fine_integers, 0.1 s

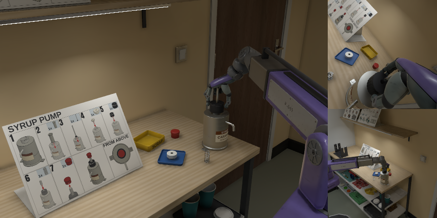R 614 -357 191, -1 1 -100, 96 27 -1, 60, tips 15 10 122, 24 84 123, 6 84 123, -7 27 66, -16 31 57. Base. Camera -47 709 697, 61 -69 -39, -75 -66 -1
61449,-35710,19053,-18917,-24949,2,5955,1541,988,12233,2359,8444,12288,581,8442,12311,-734,2734,6569,-1636,3103,5717,0,0,0

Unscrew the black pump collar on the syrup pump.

61368,-35593,19088,-24712,-19362,-13,6610,1541,788,12233,2359,8844,12288,581,8742,12311,-834,2934,7269,-1736,3203,6717,-5,22,6
